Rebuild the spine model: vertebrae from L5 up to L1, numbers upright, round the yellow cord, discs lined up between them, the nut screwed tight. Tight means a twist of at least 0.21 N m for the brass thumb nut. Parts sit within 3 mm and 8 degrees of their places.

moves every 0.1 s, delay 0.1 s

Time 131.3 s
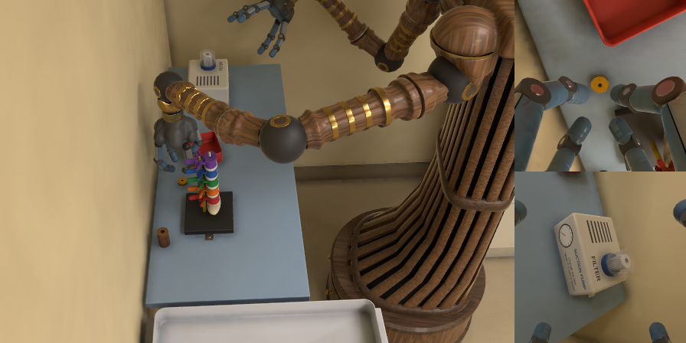C545 R493783698430550449434484574195t500390679i609500679m500609679r391500679e619813710 L440813568501600500581500559038t500529679i530500679m500471679r471500679e514723497

L501513500
hold
hold
hold
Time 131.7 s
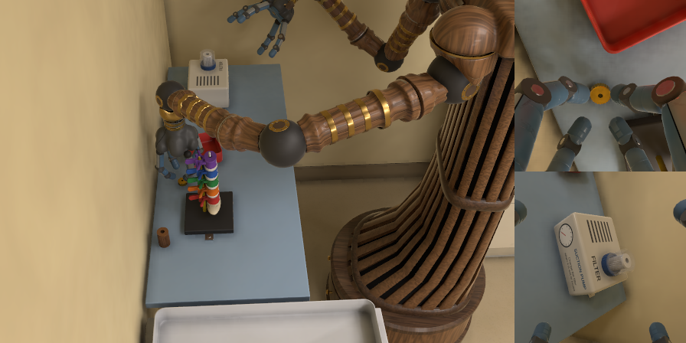C545 R493783698430550449434485574195t500390679i609500679m500609679r391500679e619813710 L440819568500600500581500559038t500529679i530500679m500471679r471500679e514727498

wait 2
L501500499
hold
L501499499
hold
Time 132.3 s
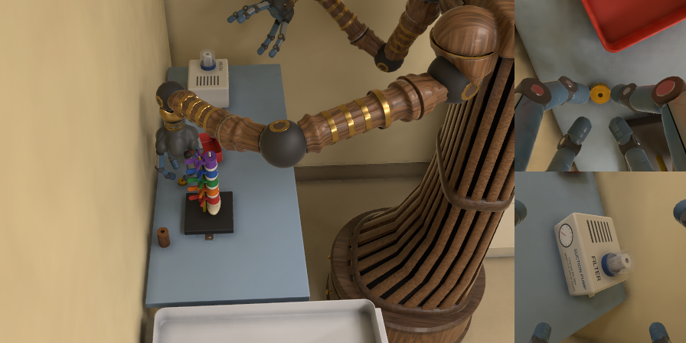C545 R493783698430550449434484574195t500390679i609500679m500609679r391500679e619813709 L440819568500600500581500559038t500529679i530500679m500471679r471500679e514727497

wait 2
L501508499
L501517499
L502519500501500499500
L502516500
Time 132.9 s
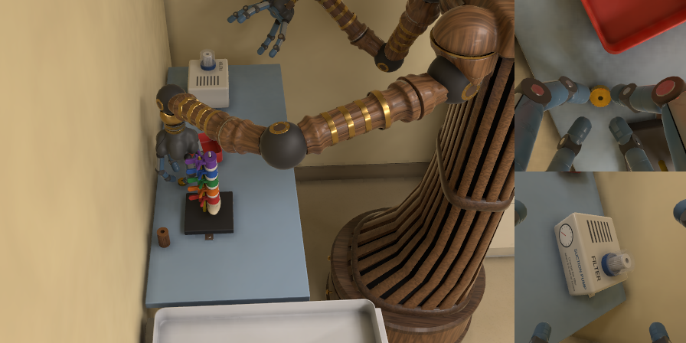C545 R493783698430550449434484574195t500390679i609500679m500609679r391500679e619813710 L440823568500600500581500559038t500529679i530500679m500471679r471500679e515729498

L501513500
L501510500500500501500
L501505499
hold
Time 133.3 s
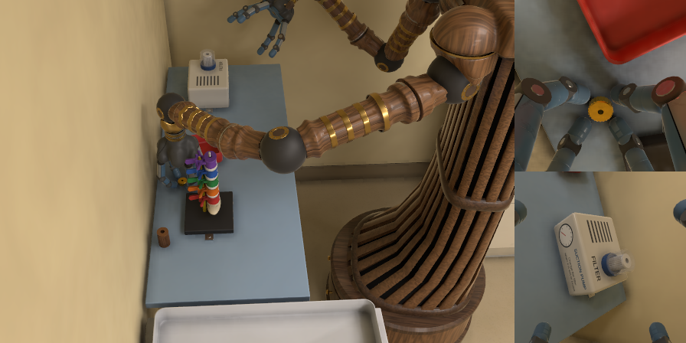C545 R493783698430550449434484574195t500390679i609500679m500609679r391500679e619813709 L440828568500600501581499559038t500529679i529500679m500472678r471500679e515733499

Lt500495500i495500500m500505500r505500500
Lt500489500i489500500m500510500r510500500
Lt500498499i496500499m500503499r503500499
L502504499t500495497i492500496m500508496r508500496
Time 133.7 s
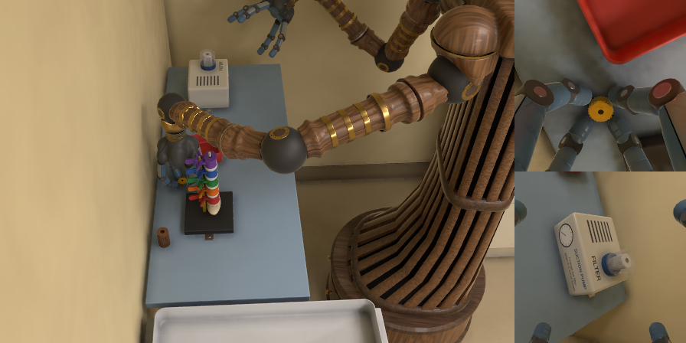C545 R493783698430550449434484574195t500390679i609500679m500609679r391500679e619813709 L440828568500600501581500558028t500524679i525500679m500476679r476500679e515733499

Lt500494497i491500495m500510495r510500495
Lt500494498
Lm500508497r508500497
hold
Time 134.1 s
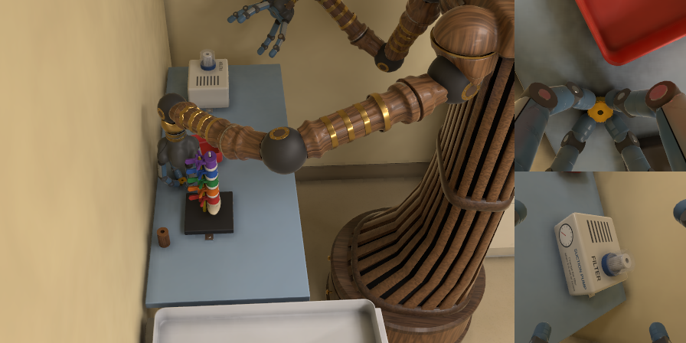C545 R493783698430550449434484574195t500390679i609500679m500609679r391500679e619813710 L440829568500600501581499559022t500521677i521500677m500479677r479500677e515734499

hold
L501492498e498495502
L501480498e498487499
L501466499e498481497
L502456500e498479497
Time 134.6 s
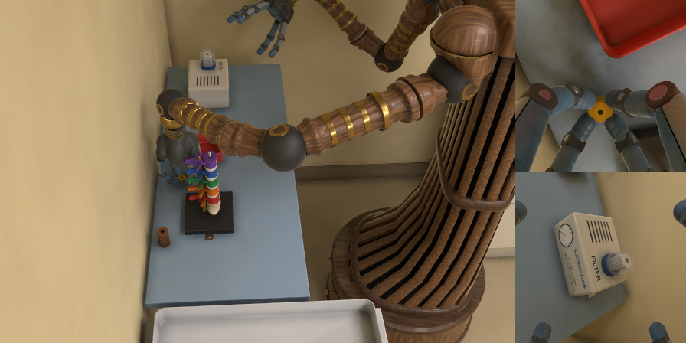C545 R492783698430550449434485574195t500390679i609500679m500609679r391500679e619813709 L440823568500600500581500559023t500521678i521500677m500479677r479500678e515731498

L501451500e498475498
L501450499500499500500
L504448496501493506500
L508447493503487512500e513473469
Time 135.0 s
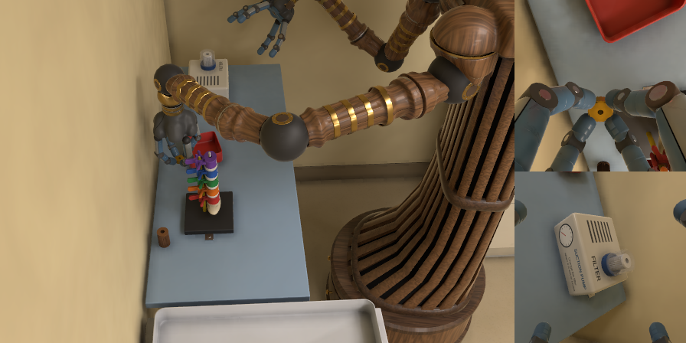C545 R493783698430550449434485574195t500390679i609500679m500609679r391500679e619813709 L440802568498600501580501560022t500521678i521500677m500479677r479500678e515720495

L513448487505482516500e521472461
L517450482507477518500e527474457
L521452476508474513500
L524453472508473505500
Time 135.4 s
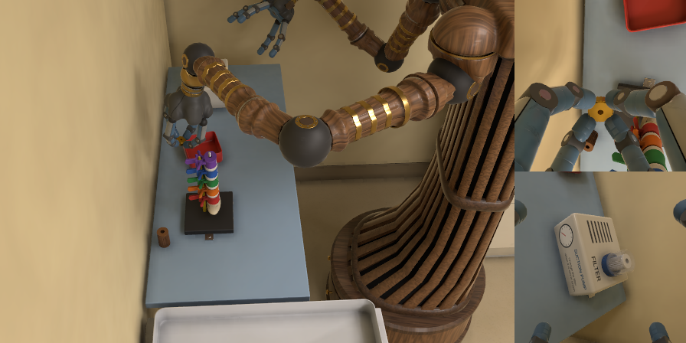C545 R493783698430550449434484574195t500390679i609500679m500609679r391500679e619814710 L445779562472596504556513582022t500521678i521500677m500479677r479500678e525707477

L526459468505473494500e519481479
L527466465504474485500e512478490
L527477465502476480500
L527487466501480479500
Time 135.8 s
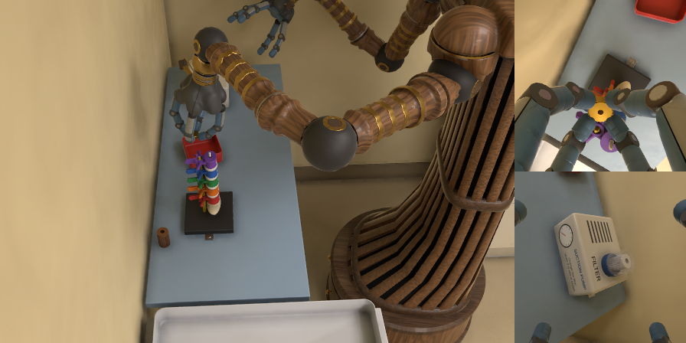C545 R493783698430550449434484574195t500390679i609500679m500609679r391500679e619813709 L457762547481598501519502598022t500521678i521500677m500479677r479500678e535698465

L522497473501487485500
L516505480500494492500
L510505490
hold
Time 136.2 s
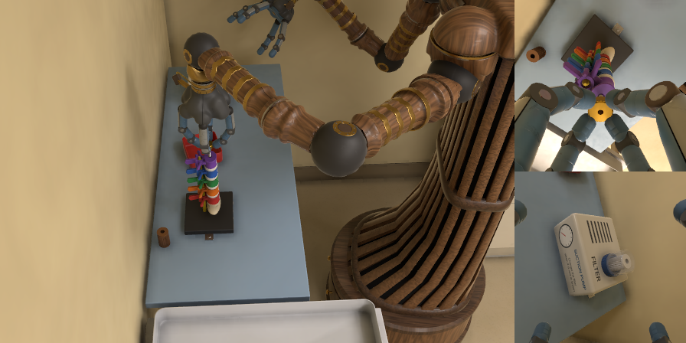C545 R493783698430550449434484574195t500390679i609500679m500609679r391500679e619813710 L466762536499600501502499600022t500521678i521500677m500479677r479500678e539697461

L501499501500500499500
hold
L501500500500498500500
L501501500500492500500
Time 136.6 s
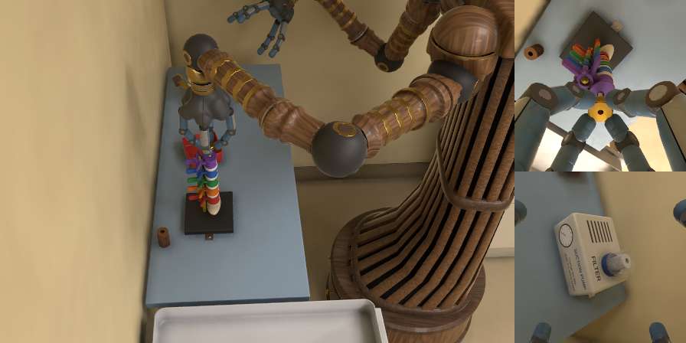C545 R493783698430550449434484574195t500390679i609500679m500609679r391500679e619813710 L466762536500600501502499600022t500521678i521500677m500479677r479500678e540697461

L501502500500485500500e498496503
L501503500500482500500
L502503500499482500500
L502503500500482500500i493499497r509501496
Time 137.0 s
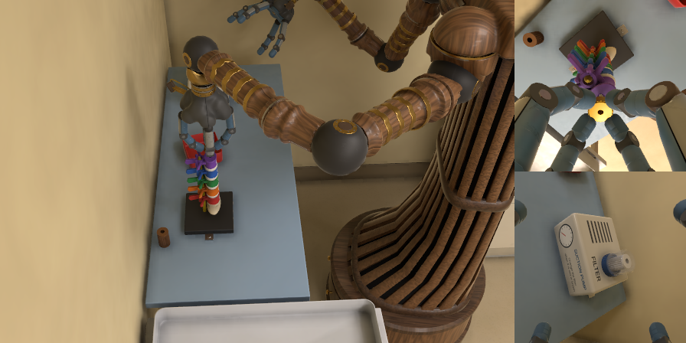C545 R493783698430550449434484574195t500390679i609500679m500609679r391500679e619813710 L466764536500600500479500598022t500521678i521500677m500479677r479500678e540696461

L501503500500483500500
L501503500500490500500
L501503501500497500500
L502504500
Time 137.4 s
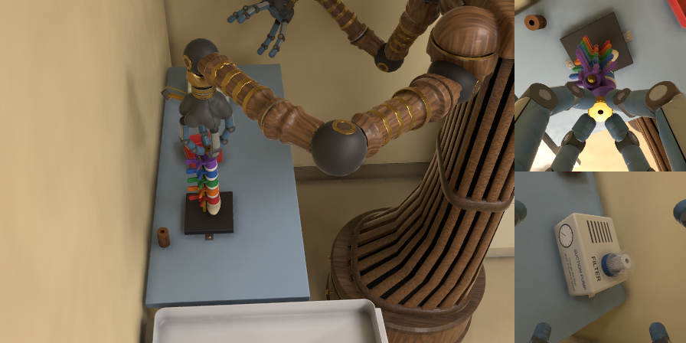C545 R493783698430550449434484574195t500390679i609500679m500609679r391500679e619813710 L466766536500600500461500592022t500522678i521500678m500479677r479500678e540696461

L502504500
L501504500
L501504500
L501504500
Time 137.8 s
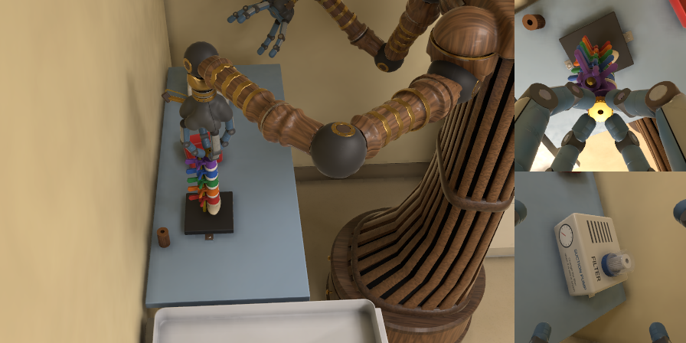C545 R493783698430550449434484574195t500390679i609500679m500609679r391500679e619813710 L466768536500600500461500592022t500522678i521500678m500479677r479500678e539698461

L502504500
hold
L501501500
hold
hold
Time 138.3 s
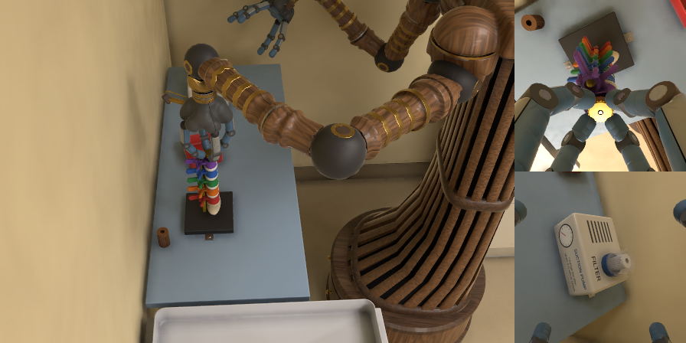C545 R493783698430550449434484574195t500390679i609500679m500609679r391500679e619813710 L466769536500600500461500592022t500521678i521500678m500479677r479500678e539699461

L501501500500520500500e498500502
L501501500500540500500i493500497r509499496
L502501500500547500500
L502501500500548500500e497507502
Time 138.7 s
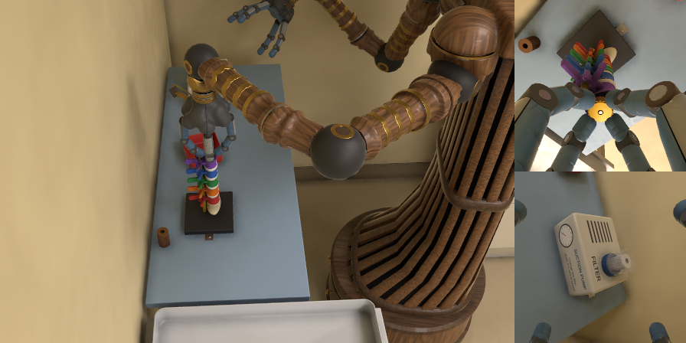C545 R493783698430550449434484574195t500390679i609500679m500609679r391500679e619813710 L466769536500600500498500600022t500521678i521500678m500479677r479500678e539699461

L501501500500548500500
L501501500500548500500e497506502
L501501500500548500500
L502501500500548500500
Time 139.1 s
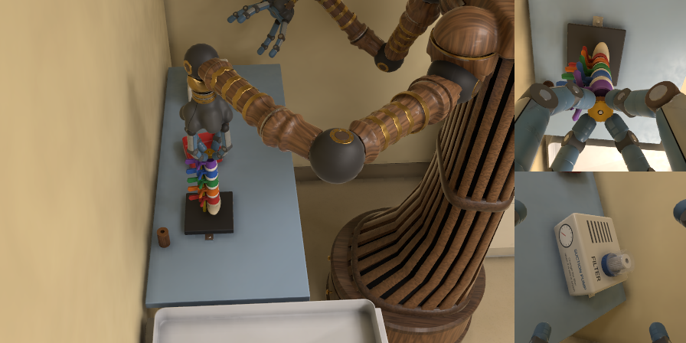C545 R493783698430550449434484574195t500390679i609500679m500609679r391500679e619813710 L466769536500600500566500576022t500521678i521500678m500479677r479500678e539702461

L502501500500548500500e497507502
L501501500500548500500
L502501500499548500500e497503503
L502501500499547500500
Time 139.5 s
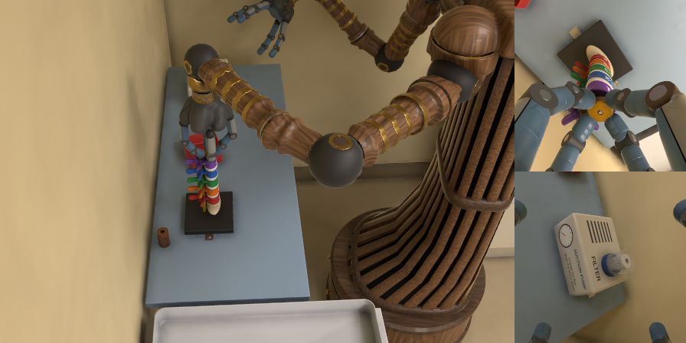C545 R493783698430550449434484574195t500390679i609500679m500609679r391500679e619813709 L466769536500600500599500512022t500521678i521500678m500479678r479500678e539705461

L501500500500547500500e498506501
L501501499500548500500
L502501499500548500500e498503502
L501500500500547500500
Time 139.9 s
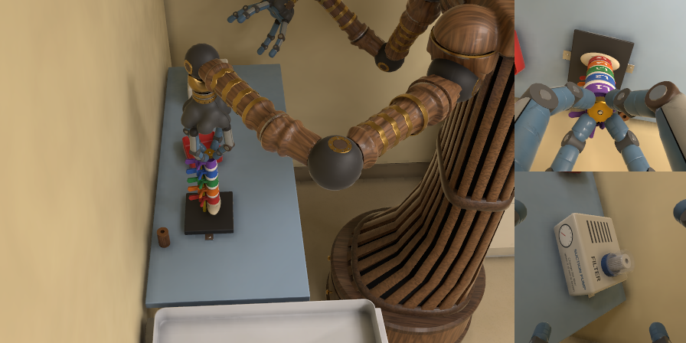C545 R493783698430550449434484574195t500390679i609500679m500609679r391500679e619813709 L467769536500600500582500443022t500521678i521500678m500479678r479500678e538706461

L501500500500547500500e498503502
L501501500500548500500
L502501499500548500500e498505501
Re500497498 L502500499500547500500
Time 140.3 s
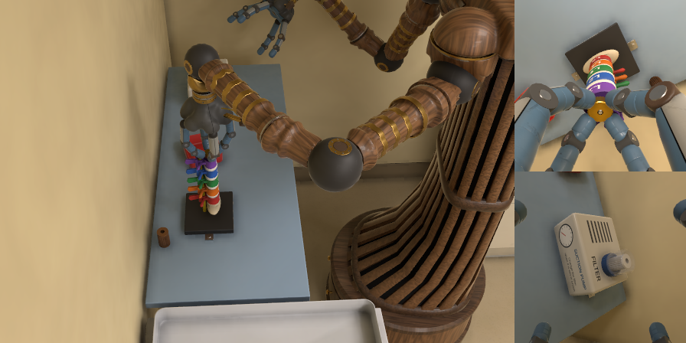C545 R493783698430550449434484574195t500390679i609500679m500609679r391500679e619814710 L466769536500600500532500405022t500521678i521500678m500479678r479500678e538708461

L501501500499547501500e498502502
L501500500499547501500i493501496r509499495
L501500500500547500500e498504502
L501500499500547500500
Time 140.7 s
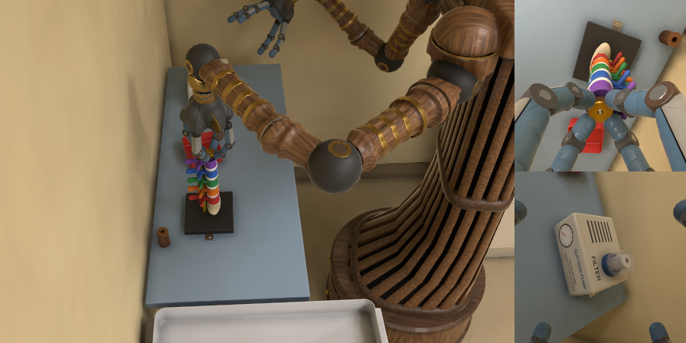C545 R493783698430550449434484574195t500390679i609500679m500609679r391500679e619813710 L467769536500600500452500412022t500521678i521500678m500479678r479500678e538709461

L501500499500547500500e498502502
Re500498498 L501500500500547500500
L501500500500547500500
L501500499500547500500t500497499i496501499m500505498r505500498
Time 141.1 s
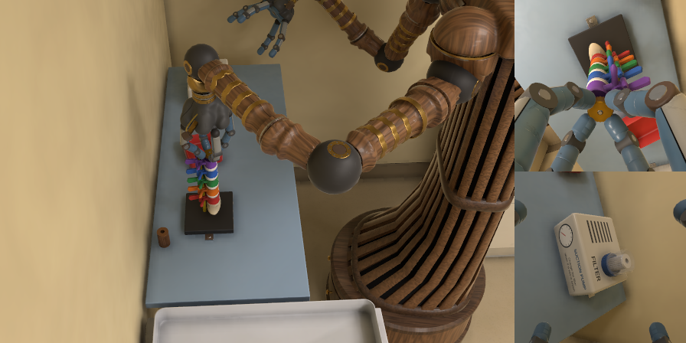C545 R493783698430550449434484574195t500390679i609500679m500609679r391500679e619814710 L467769536500600500409500458022t500521677i521500677m500479678r479500678e538709461

L501500499500547501500t500499500i499500500m500501500r501500500e499504501
L501500500500547501500t500501500i501500500m500499500r499500500
L502500500500547500500t500502500i502500500m500498500r499500500e498502502
L501501500500546500500t500502499i502500499r498500499
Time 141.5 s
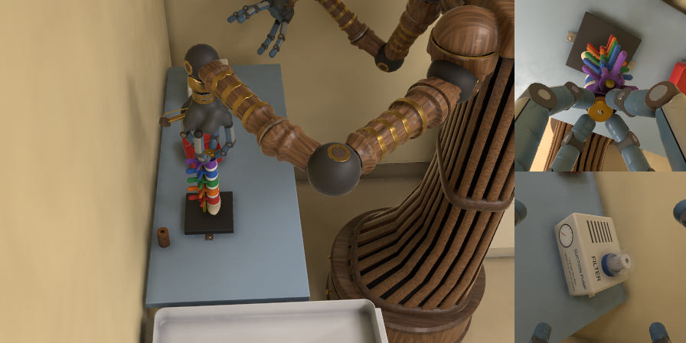C545 R493783698430550449434484574195t500390679i609500679m500609679r391500679e619813709 L467769536500600500407500538025t500522678i522500678m500478678r477500678e538711461

L501500500500531500500m500498500
Lt500501500
Li501500501
L502498500500500500500t500502501i502500501m500498500r498500501
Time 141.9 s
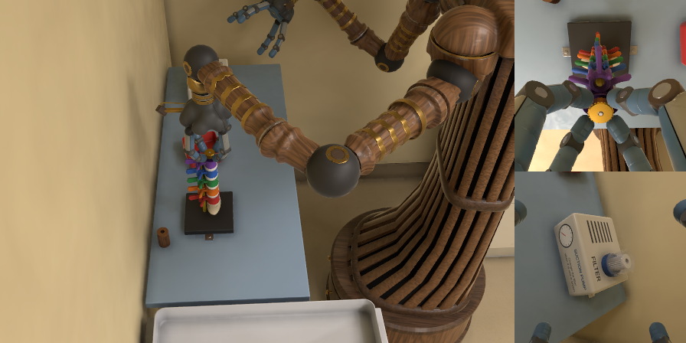C545 R493783698430550449434484574195t500390679i609500679m500609679r391500679e619813709 L467770536501600500427500568029t500524677i524500677m500476678r476500677e538712461

Lt500502501i502500501
L501499500500499500500t500502501i502500501m500498501
L501499500500484500500r498500501e499498501
L501499500500465500500
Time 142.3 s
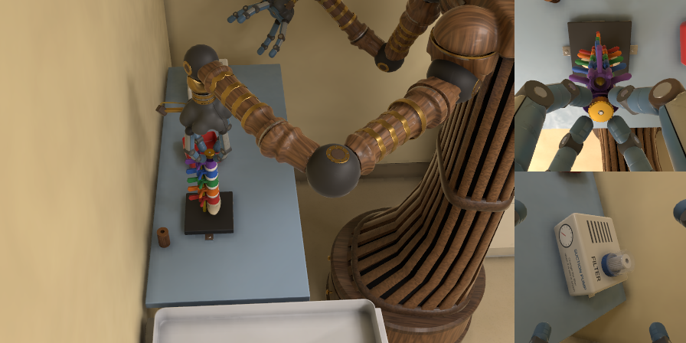C545 R493783698430550449434484574195t500390679i609500679m500609679r391500679e619813709 L467769536501600500427500568032t500526678i525500678m500474678r475500678e538712461

L501499500500456500500e499498501
L501500500500454500500i501500500
L501499500499454500500e499498501
L502499500499454500500
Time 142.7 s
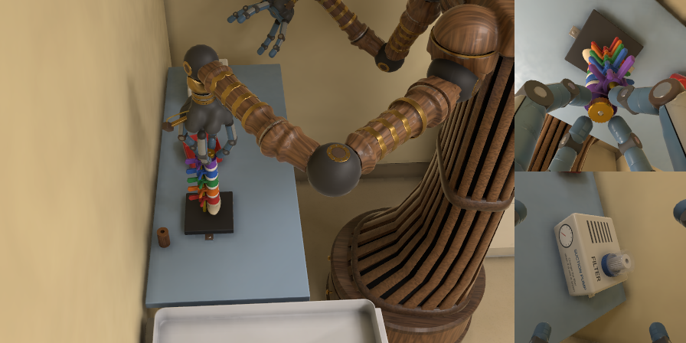C545 R493783698430550449434484574195t500390679i609500679m500609679r391500679e619813709 L466769536500600501401500514033t500526679i526500679m500473679r473500679e538711461

L502498501500454500500e499498501
Re498501504 L501499501500454500500
L501499500500455500500e498497502
Re498500503 L501499500500455500500
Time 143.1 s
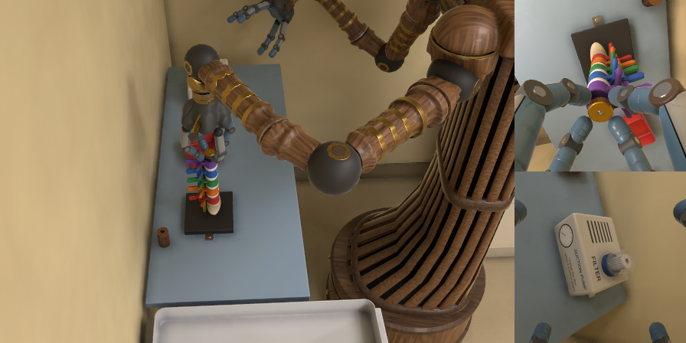C545 R493783698430550449434484574195t500390679i609500679m500609679r391500679e619813709 L467769536500600500421500438033t500526679i527500679m500473679r473500679e538710461

L501498500500454500500e499497501
L501500500500454500500
L501498500500454500500e498496502
Re498502504 L502500500500455500500
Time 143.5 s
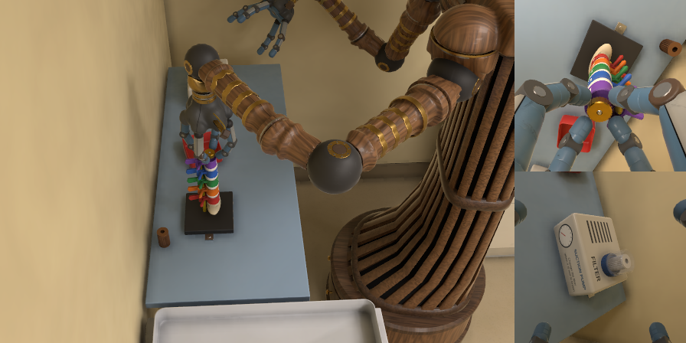C545 R493783698430550449434484574195t500390679i609500679m500609679r391500679e619813709 L467769536500600500481500402033t500526679i527500679m500473679r473500679e538709461

L501498500500455500500e498495503
Re498501504 L501499500500454500500
L501498500500454500500
L502499500500454500500
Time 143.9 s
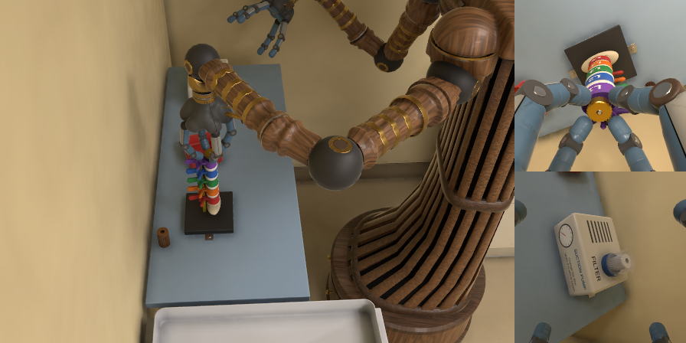C545 R492783698430550449434484574195t500390679i609500679m500609679r391500679e619814710 L466769536500600500549500413033t500526679i527500679m500473679r473500679e539706461

L502500500500454500500
L501499500500455500500e498498502
L501499500500455500500
L501498501500454500500e498494503
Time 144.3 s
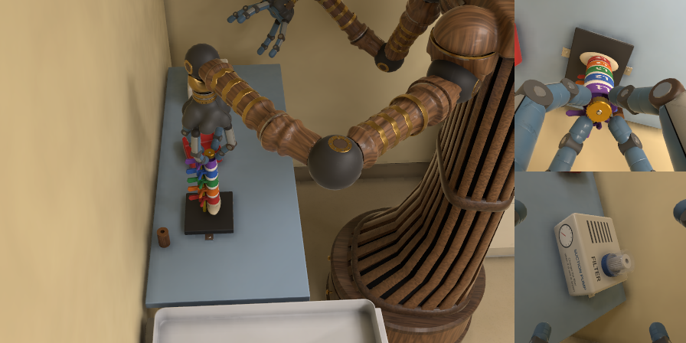C545 R493783698430550449434484574195t500390679i609500679m500609679r391500679e619813709 L467769536500600499594500466033t500526679i527500679m500473679r473500679e539706461

L501499501501454500500
L501499500500455500500e498498502
L501499499500455500500e498496502
L501499500500454500500
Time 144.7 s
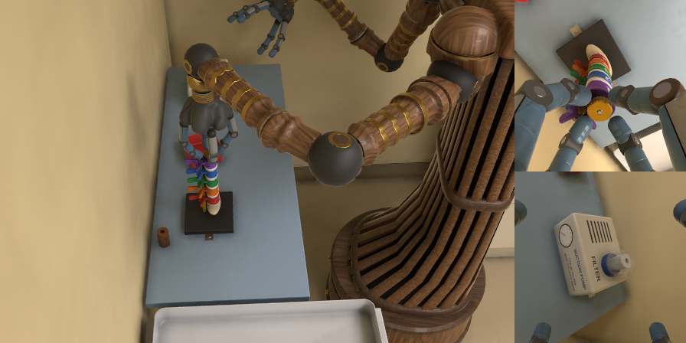C545 R493783698430550449434484574195t500390679i609500679m500609679r391500679e619813710 L467769536500600499594500535033t500526679i527500679m500473679r473500679e539704461

L502499500500454500500e499495502
L501499500500454500500
L501498500500454501500
L501498500500455501500e499494502
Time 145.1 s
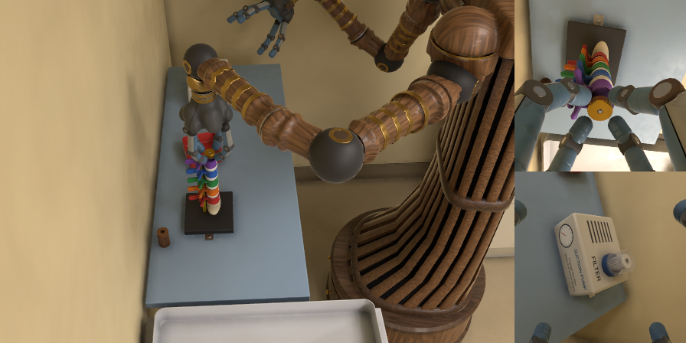C545 R493783698430550449434484574195t500390679i609500679m500609679r391500679e619814710 L467769536501600500547500588033t500526679i527500679m500473679r473500679e539701461

L501499500500455500500m500501500
L501499500500454500500t500495500i496500500m500505500r505500500e499494502
L502499500500454500500m500506500
L502499500500460500500t500495500i495500500m500506500r505500500
